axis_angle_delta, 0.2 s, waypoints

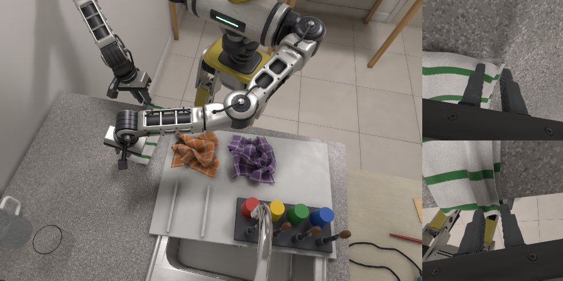R 345 -185 203, -9 24 -97, 33 -91 -25, 22. L 546 -113 204, 10 -29 -95, 32 -90 31, 22. Base. Camera 730 299 1011, -41 -22 -89, -52 85 3

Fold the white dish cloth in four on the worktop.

right position: -0.8 -0.2 2.6; rotation: -0.34 -0.24 0.91 5.2; gripper: 2.7
left position: -0.8 1.0 3.2; rotation: 0.97 -0.23 0.01 0.6; gripper: 2.6
